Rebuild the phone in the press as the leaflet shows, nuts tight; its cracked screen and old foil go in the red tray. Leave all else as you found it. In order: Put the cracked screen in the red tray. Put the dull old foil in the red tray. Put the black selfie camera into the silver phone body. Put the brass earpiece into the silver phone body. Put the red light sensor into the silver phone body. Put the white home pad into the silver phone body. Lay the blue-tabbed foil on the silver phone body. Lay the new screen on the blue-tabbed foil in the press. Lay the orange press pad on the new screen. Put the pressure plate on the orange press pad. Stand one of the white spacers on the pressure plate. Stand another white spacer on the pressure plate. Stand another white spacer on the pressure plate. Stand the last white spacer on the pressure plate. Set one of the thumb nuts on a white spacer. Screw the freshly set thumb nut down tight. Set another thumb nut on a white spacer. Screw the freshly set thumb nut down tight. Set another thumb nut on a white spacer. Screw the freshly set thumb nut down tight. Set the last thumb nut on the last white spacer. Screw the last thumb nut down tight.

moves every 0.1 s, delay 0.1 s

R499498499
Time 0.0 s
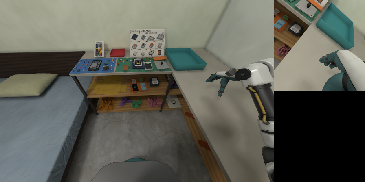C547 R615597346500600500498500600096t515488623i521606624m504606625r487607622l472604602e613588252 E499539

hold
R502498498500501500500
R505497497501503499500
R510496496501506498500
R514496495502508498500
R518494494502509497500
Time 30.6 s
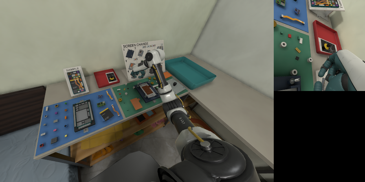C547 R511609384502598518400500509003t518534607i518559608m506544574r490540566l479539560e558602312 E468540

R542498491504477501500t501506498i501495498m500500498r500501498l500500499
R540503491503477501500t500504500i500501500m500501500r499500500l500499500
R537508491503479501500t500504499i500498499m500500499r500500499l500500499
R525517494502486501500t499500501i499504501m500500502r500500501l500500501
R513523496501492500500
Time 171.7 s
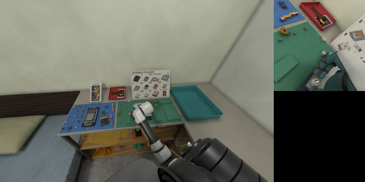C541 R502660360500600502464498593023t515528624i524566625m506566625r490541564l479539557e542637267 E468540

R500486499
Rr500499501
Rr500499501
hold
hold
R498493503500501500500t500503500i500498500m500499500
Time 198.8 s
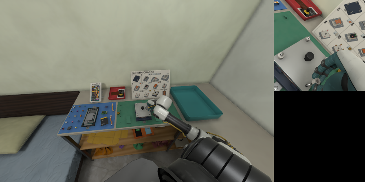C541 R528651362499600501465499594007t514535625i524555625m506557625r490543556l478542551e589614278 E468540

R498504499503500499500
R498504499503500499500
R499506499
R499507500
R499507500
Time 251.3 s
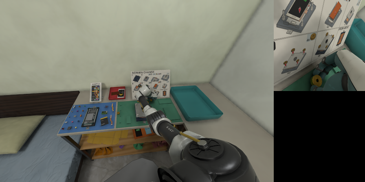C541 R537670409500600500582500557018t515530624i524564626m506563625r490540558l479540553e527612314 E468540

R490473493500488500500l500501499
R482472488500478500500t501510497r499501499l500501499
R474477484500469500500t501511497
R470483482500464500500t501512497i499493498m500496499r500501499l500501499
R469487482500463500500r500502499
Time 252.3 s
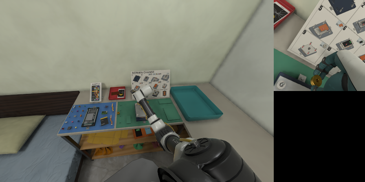C541 R513654396501600500494500600018t515530624i524563625m507563625r490543556l478542551e538626298 E468540

R471488483499464500500
R475490486500469500500
R482492490500478501500
R490494494500487501500
R496496497
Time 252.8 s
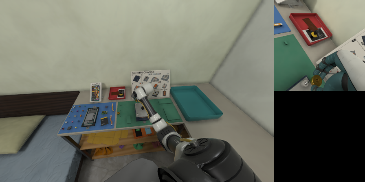C541 R500650389500600500445500584018t515530624i524563625m507563625r490543556l478542551e541626298 E468540

hold
hold
hold
R499504498499500500500
R498510497
R498513497
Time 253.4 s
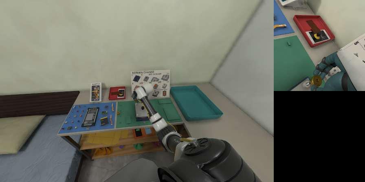C541 R500651389500600500443500582018t515530624i524563625m507563625r490543556l478542551e541625298 E468540

R499511498
R500509498500500500500
R501508498
hold
hold
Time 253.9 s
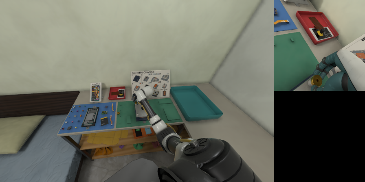C541 R500657388500600499443500582018t515531624i524564625m507563625r490543556l478542551e540626296 E468540

R499498498
hold
Rt502508498i499494499m500496499
Rt501503500i500498500m500499500
Rt500499500i500501500m500501500
Rt500497500i500503500m500503500
Rt500496500i500505500m500504500
hold
Rt500498500i500502500
Rm500501500r500499502l500499501
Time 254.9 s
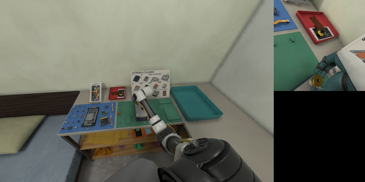C541 R499657388500600499443501582027t514526625i524569626m507567626r490543556l478542551e540627296 E468540

Rt501499500r500498506l501498505
Rm500501500r500499504l500498504
Rr500497504l501498504
R498499502r500498504l500499504
R494499504501500500500l501499504
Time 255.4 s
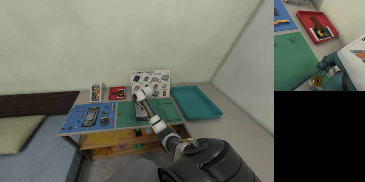C541 R499657388500600499443501582028t515525625i524569626m507568626r490540561l478539555e540627296 E468540

R488499503501498499500
R483499501501496499500r500500502
R480499505500496500500r500501501
R483499512500496501500t501508499r500501501
R491499518500495500500t500510499r500501501
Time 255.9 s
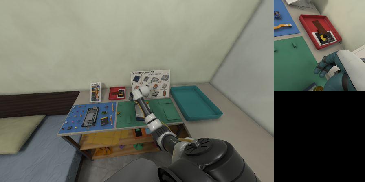C541 R493657391500600499439501580036t517518625i524569626m507568626r490540565l479539559e534626299 E468540

R501499519501495500500t498511498
R511498513501495500500t496507499
R517498503500496500500t497501500
R517497493500496500500t498497501
R514498485500495500500t499495501
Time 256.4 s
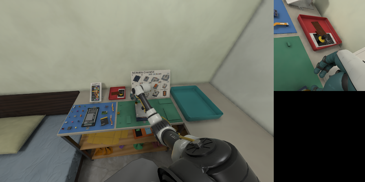C541 R496657397500600500433501574023t515531624i524569626m507568626r490540566l479539559e534621304 E468540

R507500479500495500500t501493501
R499499478500496500500t502491501
R488499482500496501500t505492501
R480499489500495501500t508496501
R478499500500495500500t508500500
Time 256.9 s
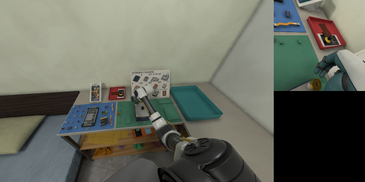C541 R496657389500600500427500569034t511520625i524569626m507568626r490540566l479539559e540624300 E468540

R480499509499496500500t507504500
R487499516500496500500t504507500
R496499518500496500500t500509499
R507498514501495500500t497508499
R516498507501495500500t494505499
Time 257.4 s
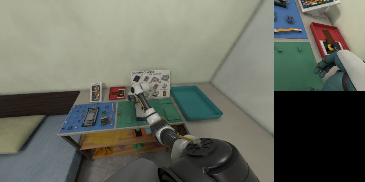C541 R491658395500600499422501563029t522525625i524569626m507568626r490540566l479539559e533621305 E468540

R519499496500495500500t494501500
R519499488500496500500t494497500
R512500481500496500500t496492501
R504500477499495500500t499489502
R493500479499495500500t503488503
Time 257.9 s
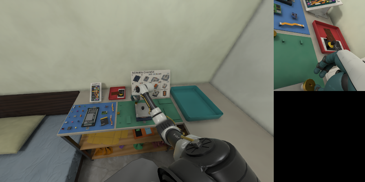C541 R498657392500600501417500556022t508532622i524569626m507568626r490540566l479539559e540620304 E468540

R483500484499496500500t508491502
R478500495500496500500t509497501
R477500504500495500500t510503501
R484499513500495500500t506508500
R493499517500496501500t502511499
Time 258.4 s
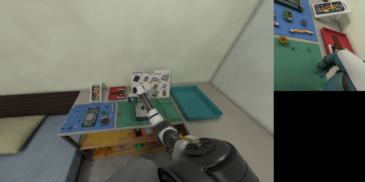C541 R491658390501600500413501549038t519516626i524569626m507569626r490540566l479539559e536622304 E468540

R504499516500496501500t498510499
R514499510500495500500t495506499
R520499501501495500500t493503500
R521499492501495500500t493498500
R516500483500495499500t494494501
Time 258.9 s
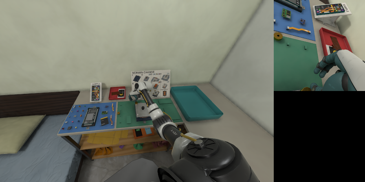C541 R495657394499600500409499542019t517535623i524569626m507569626r490540566l479539559e536616310 E468540

R508500478499496499500t498489502
R496500478499496500500t503487503
R486500481499496500500t509489502
R479500490499495500500t510496501
R476500499499495500500t510502500
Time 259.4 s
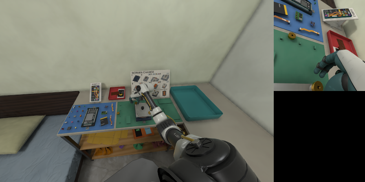C541 R494658387501600500406500535037t510517625i524569626m507568626r490540566l479539559e540620306 E468540

R481500509500495501500t507508500
R489499515500496501500t502511499
R501499516500496500500t498511499
R511499513501495500500t495507499
R519499505501495500500t493503499
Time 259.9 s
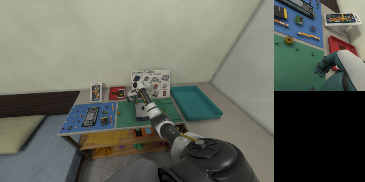C541 R490658393500600499404500528026t522528624i524569626m507569626r490540566l479539559e533615311 E468540

R522499496500496500500t493499500
R519499486500496499500t494494501
R512500480500495499500t498489503
R501500477499495500500t502487503
R490500479499495500500t509488503
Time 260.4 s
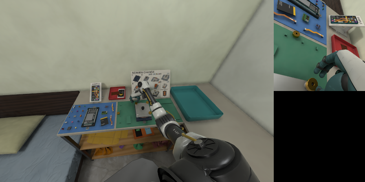C541 R497658389500600501402500520025t505529623i524569626m507568626r490540566l479539559e539615310 E468540

R481500485499495500500t511495501
R476500495500496500500t511502501
R479500506500496501500t508507500
R486500513500495501500t502511499
R498499516500495500500t499510499
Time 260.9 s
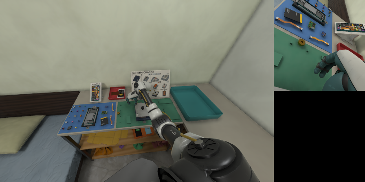C541 R489658388500600500401500512035t523518625i524569626m507569626r490540566l479539559e534616311 E468540

R508499514500496500500t495507499
R517499507500496500500t493503500
R522499499500495500500t493498500
R521499490500495499500t493493501
R518500485500496499500t495486502
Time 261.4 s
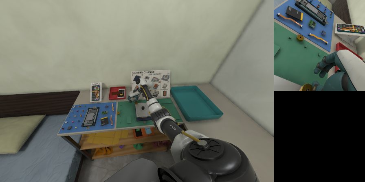C541 R494658392499600500400499504014t515540621i524569626m507569626r490540566l479539559e533610316 E468540

R516501486500497499500t499481504
R516500490t505476506
R514500493t506471507
Rt509468507
Rt513472505
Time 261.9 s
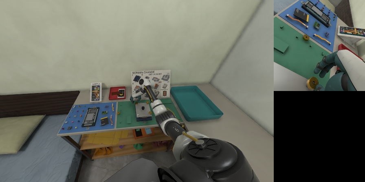C541 R500657389500600501400500500026t508527623i524569626m507569626r490540566l479539559e540612314 E468540

Rt506497501
Rt502510499
Rt498514499
R498498498l500500501
R498499498
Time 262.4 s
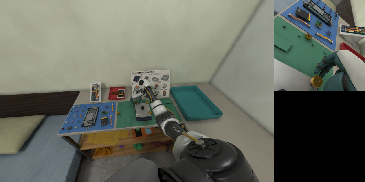C541 R499658388500600500400500500031t516522625i524569626m507569626r490540566l479539559e539613313 E468540

R498499498
hold
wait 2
Rt500506500i500493500m500494500
hold
Rt500504500i500493500m500494500
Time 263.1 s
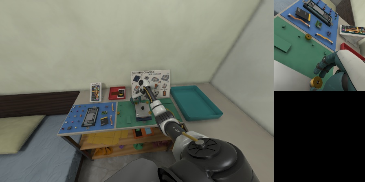C541 R499658388500600500400500500025t515526625i524566626m507566626r490540566l479539560e539613313 E468540

R499498499t500505499i499498499m500499499
Rt501514496i499495498m499495498r500500498l500501498
Rt502524491i498491496m499491495r500500497l501500497
Rt503531488i498487495m499487494
Rt503532487i498486495m499487494r500500497l501501497
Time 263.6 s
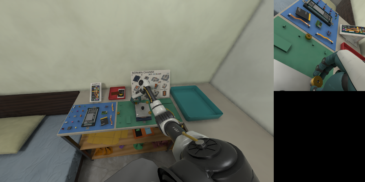C541 R499658388500600500400500500017t515529624i523560625m506562625r490540564l479539558e538613314 E468540

R498497499500505500500t503534485i498485494m499485493r500500497l501500497
R498497499500514500500t503533485m500486493
R498497499501521500500t503532486i497487495m500487494r500500497l500500498
R498497499501524500500t504530487i497488495l500500498
R498497499501525501500t505528489i497489496m500487495r500501497l500500498
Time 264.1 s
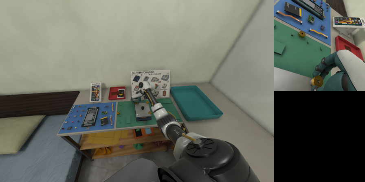C541 R499659388501600500402501521016t513530624i524559624m506562625r490540560l479539554e541616310 E468540

R498497500500525501500t507526490i498490496m500488495l500501498
R498497500500525500500t508525491i498491497r500501498
R498497500500525500500t509524492i498492497m499489495
R499497500501526500500t509523492r499501499l500501499
R499497500501526500500t509522492i498493497r499501499
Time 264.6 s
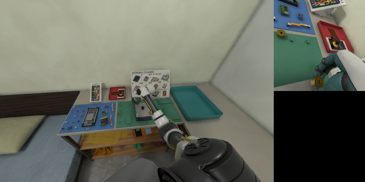C541 R499658388500600499420500560016t511530624i524559624m506563625r491541557l479541552e543623302 E468540

R499497500501522500500t510522493m500490496l500501499
R499497500501516500500t510523492m500489495r500501499
R499497500500511500500t512525491i498492497m500488495
R499497500500509500500
R500497500500509500500t513526490i498491497m499487494
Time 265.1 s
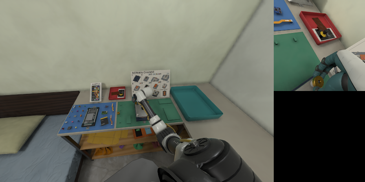C541 R499659388500600499441500581016t510530624i524558624m507563625r490543556l478542551e540627296 E468540

R500497499501509499500
R499497499501509499500
R499497500500509500500t514526490
R500497500500509500500
R500497499500509500500t515526490
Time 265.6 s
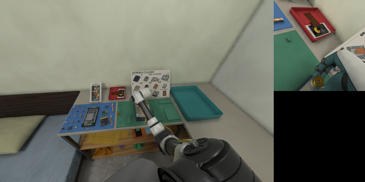C541 R499659388500600500453500588015t510531624i524558624m506563625r490543556l478542551e537628294 E468540

R500497499500509500500
R500497499500509500500t516525490
R500497499500509499500
R500497499500509499500
R499497499500509500500t517525491i497490496
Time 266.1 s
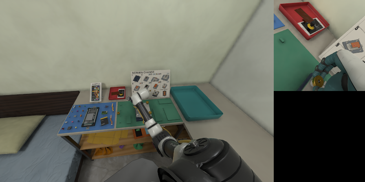C541 R499659388500600500466500594015t510531623i525559624m506564625r490543556l478542551e534629293 E468540

R500497499501509500500
R500498499500500500500
hold
hold
hold
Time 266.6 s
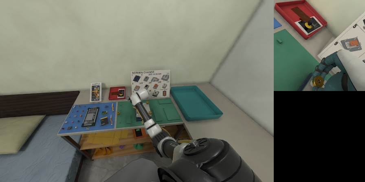C541 R499659388500600500470500595016t511530624i524559624m506563625r490543556l478542551e533629292 E468540

hold
Rt514523492m499488495
Rt507511498i498496499m500495498
Rt500499500i500501500m500501500
Rt500497500i500503500m500503500
Rt501496500i501505500m500504500
Rt504493500i500509500m500507500r500498502l500499501
Rt504495500i500511501m500505500r500498506l501498506
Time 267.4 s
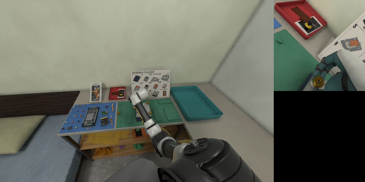C541 R499658388500600500470500595023t511527624i525562624m506567625r490543556l478542551e533629293 E468540

Rt503497500i499507501m500502500r500500505l500499504
Rt502500500m500499500r500499504l500499503
R499495498i499499500r500500502l500500502
R499491498r500500502
R499487498i500499500r500500502
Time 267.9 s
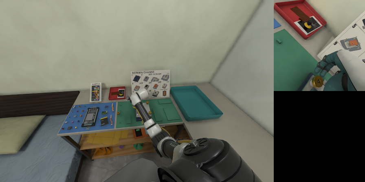C541 R499658388500600500470500596032t514523624i524570625m506570625r490540562l478540556e533629293 E468540

R500485499r500500502l500500502
R500488499r500500502
Rr500500502
Rl501500501
hold
hold
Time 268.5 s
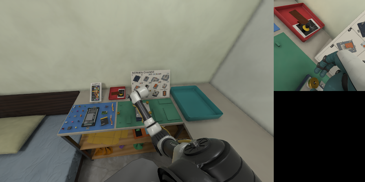C541 R499653388500600500470500596032t515523624i524570625m506570625r490541566l479539559e533628294 E468540

Rl500499501
hold
R502498499
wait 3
R491499495500496500500
R480501490500492500500
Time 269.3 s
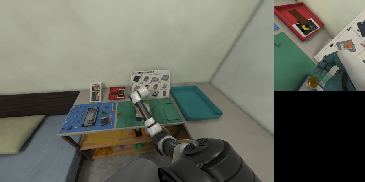C541 R499653388500600500470500596032t515523624i524570625m506570625r490541566l478539560e534628294 E468540

R465503484501486500500
R453504479501480500500
R445505476500477500500
R444506475500477500500
R444509476500477500500
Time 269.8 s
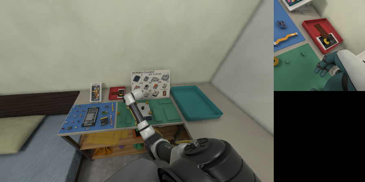C541 R481656380500600500446500584032t515523624i524570625m506570625r490541566l478539560e522629290 E468540

R449511478500479500500
R466515485500486500500
R484517492500493501500
R497512496
R500504498
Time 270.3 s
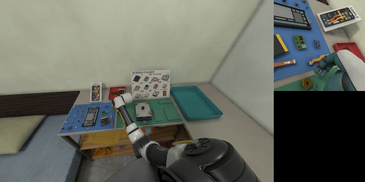C541 R461663372500600500424500565032t515523624i524570625m506570625r490541566l478539560e510628286 E468540

hold
hold
hold
R500498499
R500502498
R499508496
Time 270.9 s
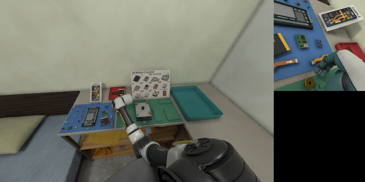C541 R460665372500600500423500564032t515523624i524570625m506570625r490541566l478539560e510628286 E468540

R499513495
R499514496
R499510497
hold
hold
